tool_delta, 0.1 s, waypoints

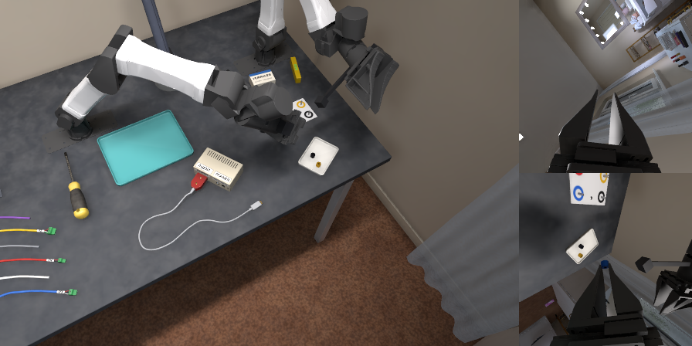R 106 800 602, 73 63 26, 37 -69 62, 12. L 267 684 558, 25 -22 -94, 81 58 8, 26. Camera 1730, 3 87 49, 100 -4 0

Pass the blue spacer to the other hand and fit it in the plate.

R521501523509502477490 L479535492488496503500
